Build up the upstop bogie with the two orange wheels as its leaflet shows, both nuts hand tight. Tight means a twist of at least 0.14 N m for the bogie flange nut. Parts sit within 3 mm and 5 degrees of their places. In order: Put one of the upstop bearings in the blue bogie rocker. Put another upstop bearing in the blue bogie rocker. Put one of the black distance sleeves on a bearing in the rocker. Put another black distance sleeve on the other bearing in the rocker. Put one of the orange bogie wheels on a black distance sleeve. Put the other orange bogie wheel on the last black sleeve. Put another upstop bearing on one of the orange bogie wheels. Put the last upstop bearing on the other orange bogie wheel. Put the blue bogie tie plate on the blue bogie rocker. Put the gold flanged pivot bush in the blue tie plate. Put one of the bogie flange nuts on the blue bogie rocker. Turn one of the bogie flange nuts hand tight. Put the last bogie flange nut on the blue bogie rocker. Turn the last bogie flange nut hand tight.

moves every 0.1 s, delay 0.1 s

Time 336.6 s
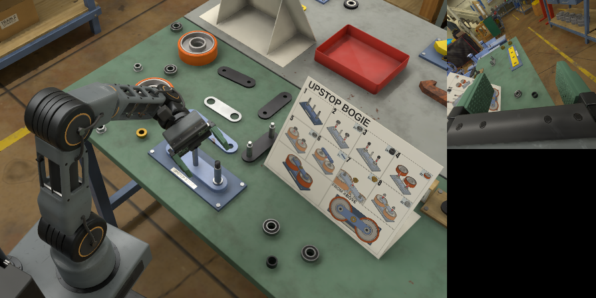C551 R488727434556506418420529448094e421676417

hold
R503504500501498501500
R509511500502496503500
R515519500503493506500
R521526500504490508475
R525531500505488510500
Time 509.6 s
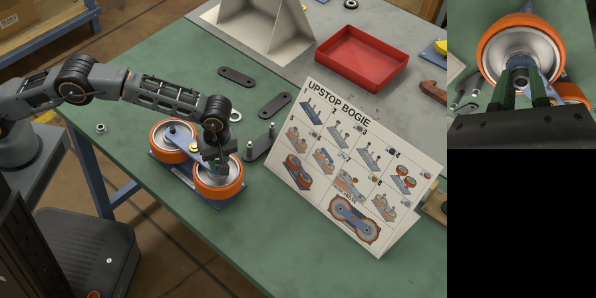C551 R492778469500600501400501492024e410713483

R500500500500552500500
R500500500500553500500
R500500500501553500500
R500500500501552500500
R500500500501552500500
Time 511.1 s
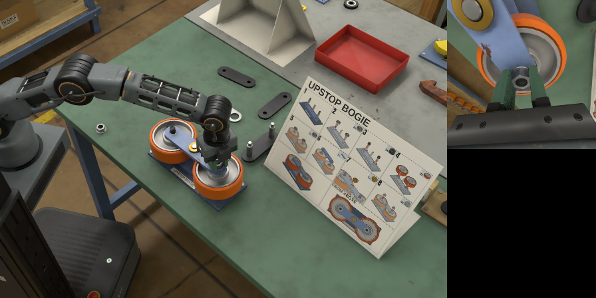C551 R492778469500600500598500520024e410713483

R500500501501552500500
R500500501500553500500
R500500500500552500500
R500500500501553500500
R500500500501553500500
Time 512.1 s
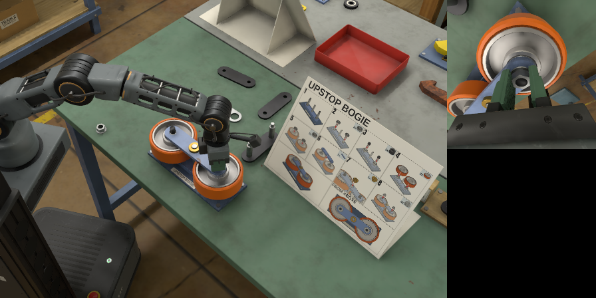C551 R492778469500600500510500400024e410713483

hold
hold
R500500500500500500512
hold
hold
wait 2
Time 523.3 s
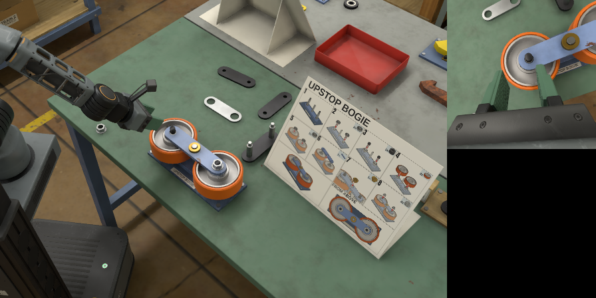C551 R449762498556572541559500419042e353676483

R491503505498488503500
R489504506497485503500
R488505508497484503500
R487505509496482504500
R487505508496482504500
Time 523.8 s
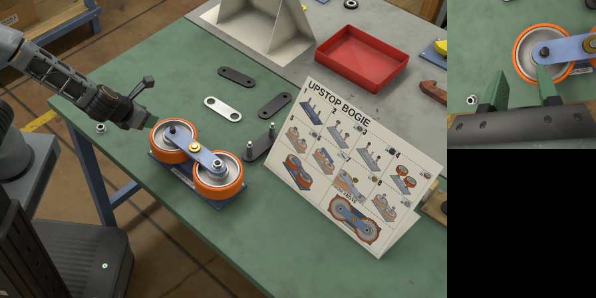C551 R443765502540577549578500437042e355676483

R487505507496482503500
R487505508495482503500
R487505508495482503500
R487505507495482502500
R487505506495482502500
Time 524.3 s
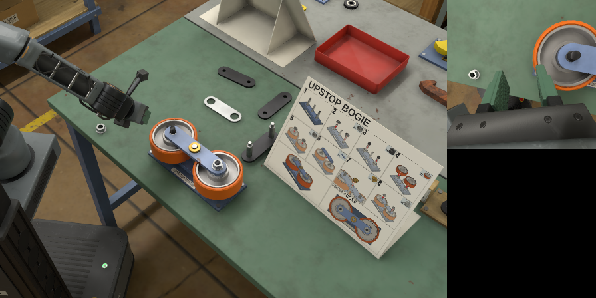C551 R436768506518584552594500467042e358676483

R487505507495482502500
R487505507495482501508
R487505506495482501500
R488505506495483501500
R488505506495483500500
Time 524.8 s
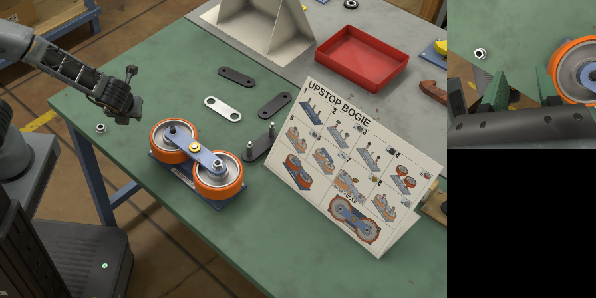C551 R429770509499589546600500501045e360677485

R488504506495482499500
R487504506495482499500
R488505505495482499500
R489505505495482499500
R489505505495482499500
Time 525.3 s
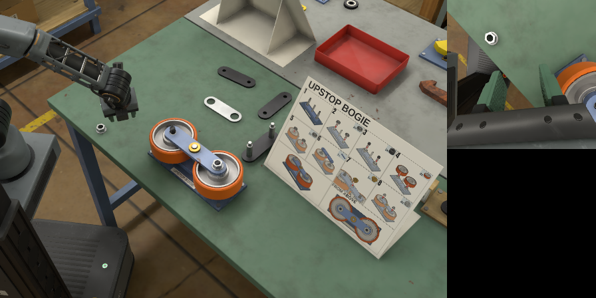C551 R422773513486593533592500538050e360677487

R488504505495483498500
R488504505496483498500
R489504505496482497500
R490505505496482497500
R490504505496482497500
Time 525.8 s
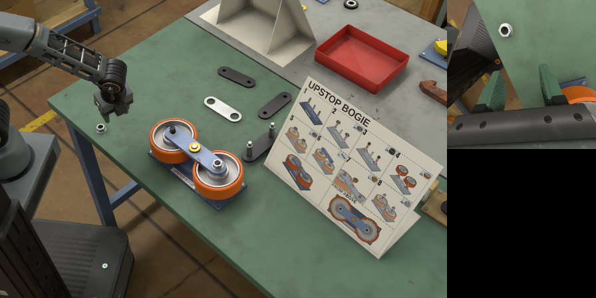C551 R416776515482596521577500564050e358677489

R490504506496482496500
R490504506497483496500
R490504505497483496500
R490504505497482496500
R490505505497482496500
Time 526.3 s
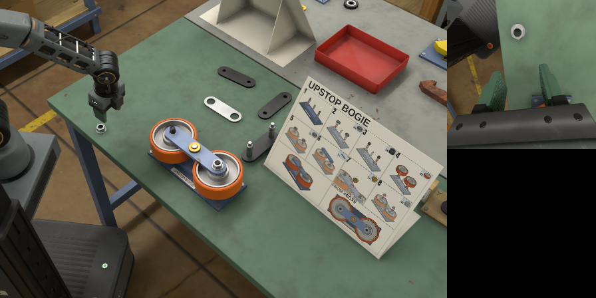C551 R410778519485599508547500588050e355676490

R490504505498482496500
R491504505498482496500
R491504506499482495500
R491505506499483495500
R491505506499483495500
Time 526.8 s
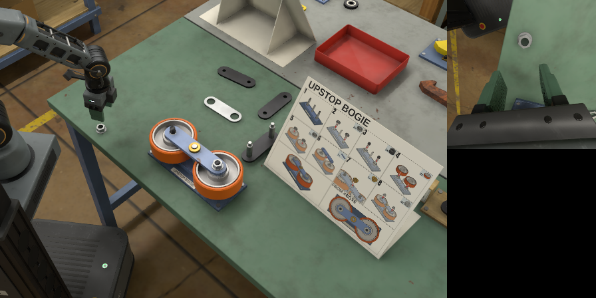C551 R405781521492600501518500598050e352676491

R491506506499482495500
R491512505500483496500
R492518505501485496500
R495520503500490497500
R497518501500496499500
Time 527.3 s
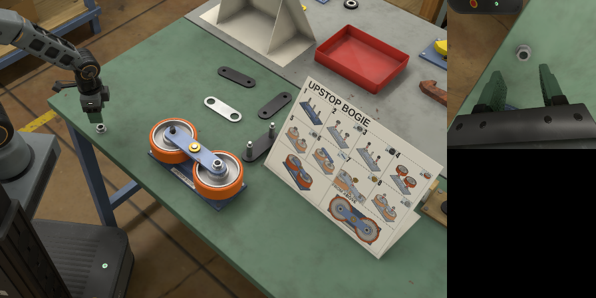C551 R401789524500600500488500599050e352676493

R499511501500499500500
hold
R500500500
hold
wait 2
R500503500500497500500
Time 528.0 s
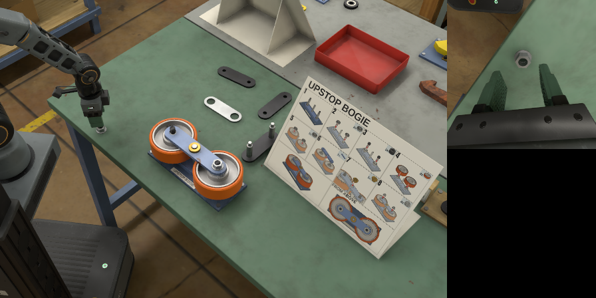C551 R401791524500600500488500599050e355676494

R500507501500493500500
R501511501500490500500
R501514501500487500500
R501516501500486500500
R500517501500488500500
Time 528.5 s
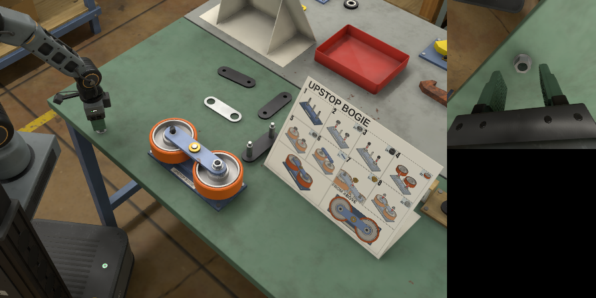C551 R401798525500600500468500595050e360678498

R500516501500493500500
R500514500500497500500
R500509500
hold
hold
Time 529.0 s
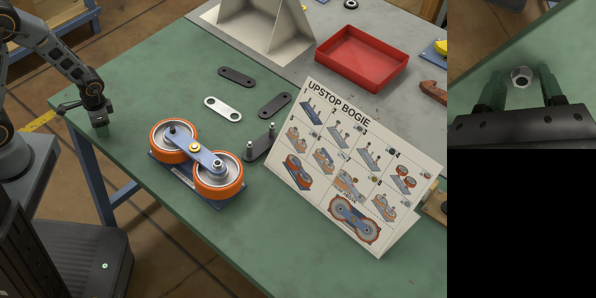C551 R401804525500600500462500592050e365681501

R500499500500499500461
hold
R500500500
hold
hold
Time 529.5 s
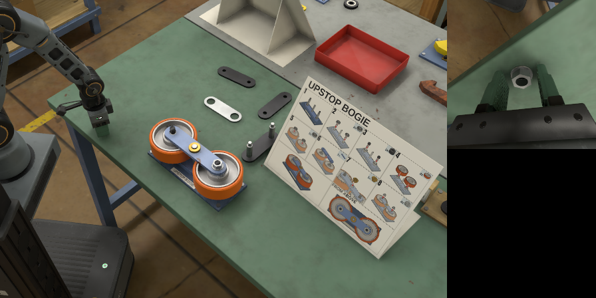C551 R401804525500600500461500592035e365681501

hold
hold
hold
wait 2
R501491500
R502482499500501500500
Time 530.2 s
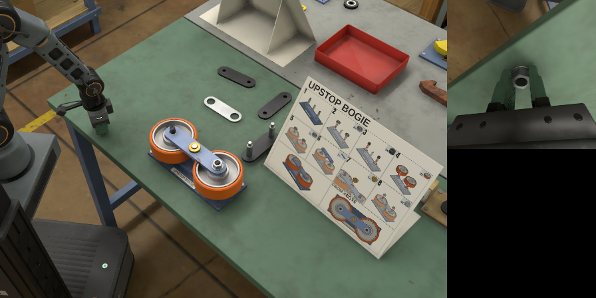C551 R401802525500600500461500592023e364680500

R508475497500503500500
R516471494500506500500
R527472490500509500500
R536476486500511500500
R541479484500511500500
